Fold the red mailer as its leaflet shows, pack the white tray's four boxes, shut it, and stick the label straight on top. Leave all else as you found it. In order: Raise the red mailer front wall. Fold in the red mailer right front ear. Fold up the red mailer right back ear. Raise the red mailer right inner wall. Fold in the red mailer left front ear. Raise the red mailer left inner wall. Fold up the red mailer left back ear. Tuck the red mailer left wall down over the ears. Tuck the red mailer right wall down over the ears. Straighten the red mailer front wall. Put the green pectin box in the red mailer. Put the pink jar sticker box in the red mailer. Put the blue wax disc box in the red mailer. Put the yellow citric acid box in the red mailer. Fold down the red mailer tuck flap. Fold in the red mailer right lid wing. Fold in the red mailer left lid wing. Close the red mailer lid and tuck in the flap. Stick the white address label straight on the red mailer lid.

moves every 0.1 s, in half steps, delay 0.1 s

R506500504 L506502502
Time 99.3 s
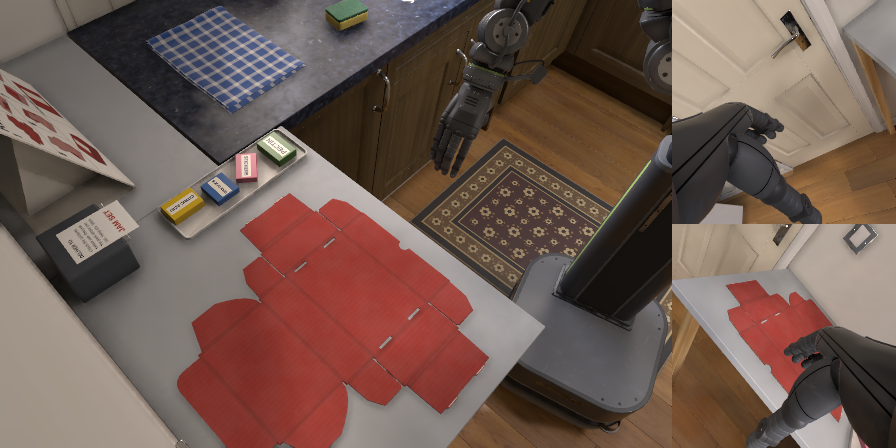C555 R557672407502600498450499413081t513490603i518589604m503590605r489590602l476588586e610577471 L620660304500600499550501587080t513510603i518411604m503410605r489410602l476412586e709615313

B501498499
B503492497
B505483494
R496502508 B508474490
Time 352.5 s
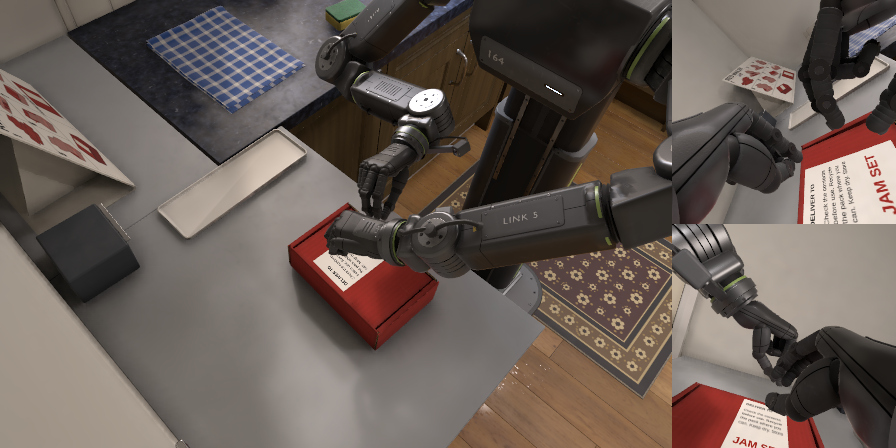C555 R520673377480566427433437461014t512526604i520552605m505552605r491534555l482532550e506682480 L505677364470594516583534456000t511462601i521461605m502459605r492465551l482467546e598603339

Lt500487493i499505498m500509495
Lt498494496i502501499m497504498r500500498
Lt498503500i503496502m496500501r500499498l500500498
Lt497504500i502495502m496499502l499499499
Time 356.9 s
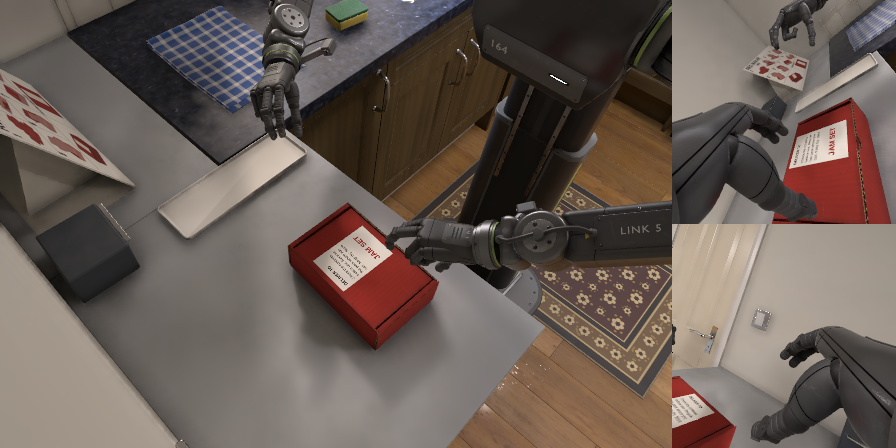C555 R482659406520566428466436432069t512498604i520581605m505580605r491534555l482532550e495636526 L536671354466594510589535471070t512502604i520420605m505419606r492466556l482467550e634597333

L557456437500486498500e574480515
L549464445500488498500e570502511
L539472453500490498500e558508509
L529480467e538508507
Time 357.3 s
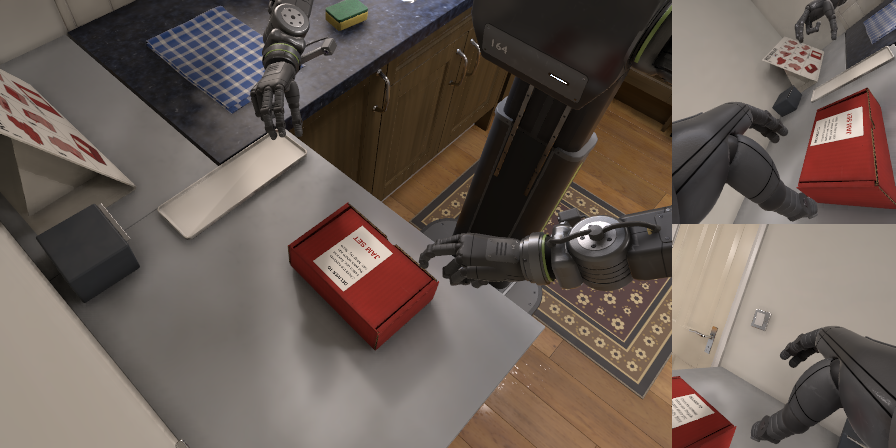C555 R482659406520566428466436432069t512498604i520581605m505580605r491534555l482532550e495636526 L545664343466594508591535479070t512502604i520420605m506419605r492466556l482467550e647595335

hold
hold
hold
hold
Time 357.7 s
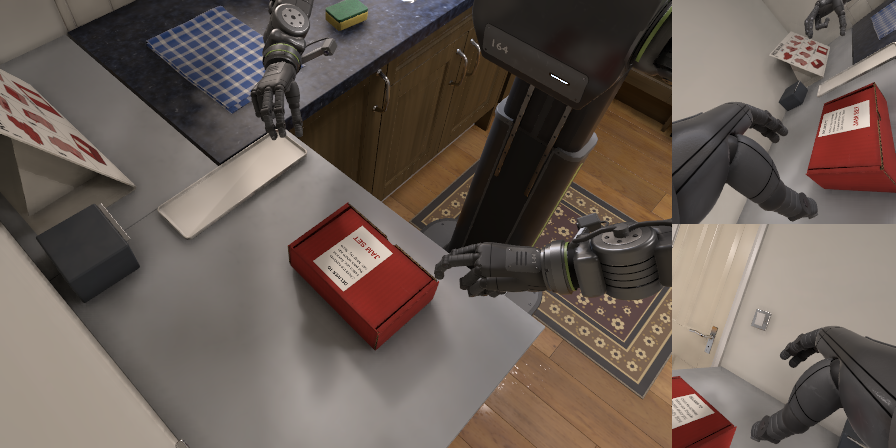C555 R482659406520566428466436432069t512498604i520581605m505580605r491534555l482532550e495636526 L548662340466594507592534480070t513502604i520420605m506419605r492466556l482467550e649596335

hold
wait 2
R504498504
hold
R504498504
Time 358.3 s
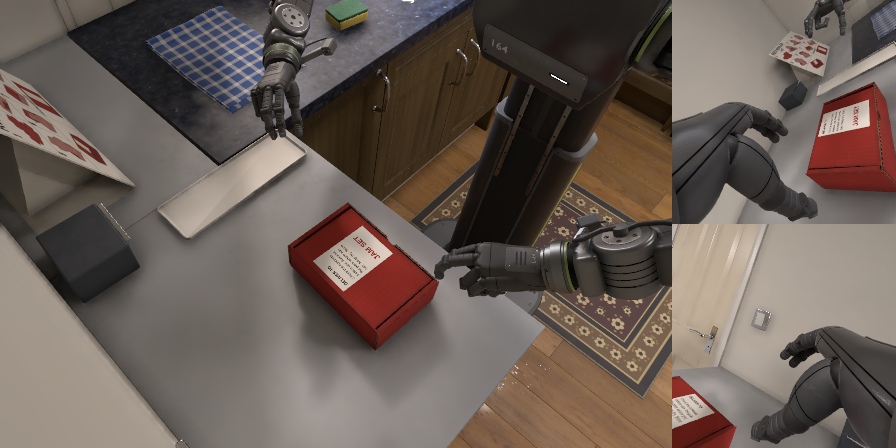C555 R482659406520566428466436432069t512498604i520581605m505580605r491534555l482532550e495636526 L548662340467594507592534480070t513502604i520420605m506419605r492466556l482467550e649596335

hold
hold
hold
hold
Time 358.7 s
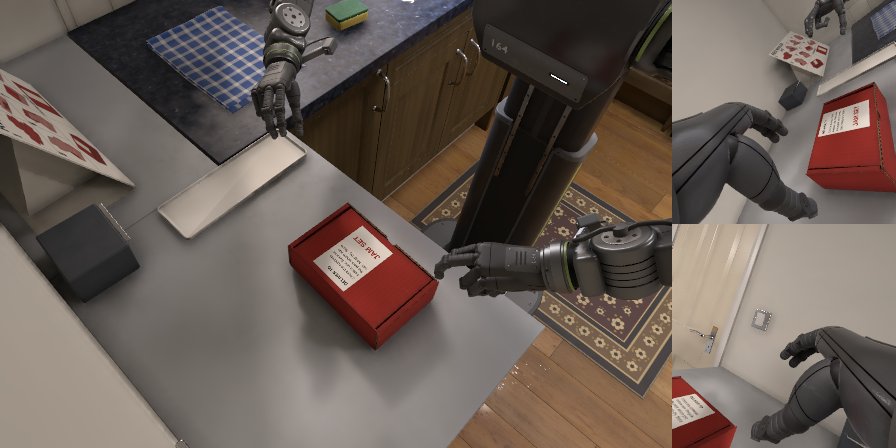C555 R483659406520566428466436432069t512498604i520581605m505580605r491534555l482532550e495636526 L548662340467594507592534480070t513502604i520420605m506419605r492466556l482467550e649596335

hold
hold
hold
hold
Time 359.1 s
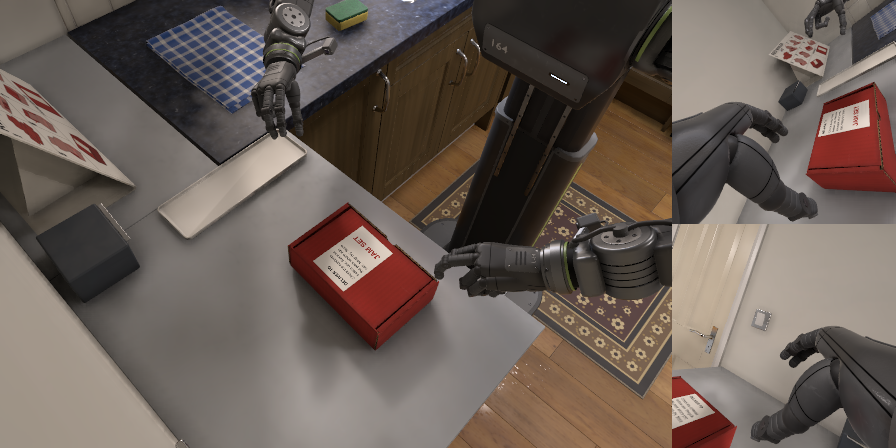C555 R483659406520566428466436432069t512498604i520581605m505580605r491534555l482532550e495636526 L548662340467594507592534480070t513502604i520420605m506419605r492466556l482467550e649596335

done
